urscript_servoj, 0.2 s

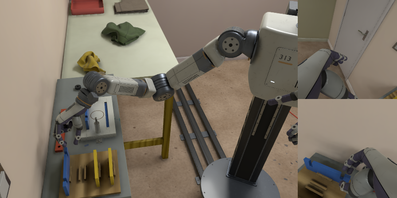R joints 14 43 32 85 35 -71 31, 540 -652 104, 40 21 -89, 60 -79 9, 22, tips 15 28 124, 24 66 126, 7 65 125, -10 40 66, -21 39 60. L joints 95 25 -70 138 45 -97 148, 434 -48 358, 36 -75 -56, -91 -42 -3, 96, tips 15 12 123, 21 -106 124, 4 -106 125, -13 -107 122, -28 -104 102. Torso joints 698. Base. Camera 999 -171 811, -71 -29 -64, -38 92 1
servoj([0.2470, 0.7521, 0.5506, 1.4886, 0.6044, -1.2413, 0.5439]) # right
rq_move(197) # right
set_thumb([0.015, 0.028, 0.124]) # right
set_index([0.024, 0.066, 0.126]) # right
set_middle([0.007, 0.065, 0.125]) # right
set_ring([-0.010, 0.040, 0.066]) # right
set_little([-0.021, 0.039, 0.060]) # right
servoj([1.6654, 0.4383, -1.2219, 2.4052, 0.7851, -1.7001, 2.5805]) # left
rq_move(0) # left
set_thumb([0.015, 0.012, 0.123]) # left
set_index([0.021, -0.106, 0.124]) # left
set_middle([0.004, -0.106, 0.125]) # left
set_ring([-0.013, -0.107, 0.122]) # left
set_little([-0.028, -0.104, 0.102]) # left
set_torso([0.698])
set_base([0.000, 0.000, 0.0000])

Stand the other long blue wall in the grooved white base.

servoj([0.4058, 0.7310, 0.3907, 1.3819, 0.5117, -1.2038, 0.5978]) # right
set_little([-0.021, 0.038, 0.060]) # right
servoj([1.6651, 0.4388, -1.2214, 2.4057, 0.7853, -1.6992, 2.5803]) # left
